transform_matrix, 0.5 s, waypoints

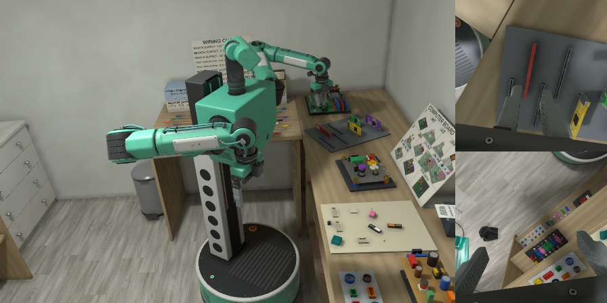R 382 -454 358, 0 0 -100, 0 100 0, 110. L 183 577 184, -1 -1 -100, 57 82 -1, 24. Base. Camera 932 -1243 1085, -53 68 -51, 82 56 -11
right matrix: -1.000 0.001 -0.002 0.382 0.001 1.000 0.001 -0.454 0.002 0.001 -1.000 0.358; gripper: 0.110
left matrix: -0.819 0.574 -0.006 0.183 0.574 0.819 -0.006 0.577 0.002 -0.008 -1.000 0.184; gripper: 0.024
base: 0.000 0.000 0.000

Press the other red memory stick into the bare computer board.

left matrix: -0.819 0.573 -0.003 0.182 0.573 0.819 -0.001 0.577 0.001 -0.003 -1.000 0.088
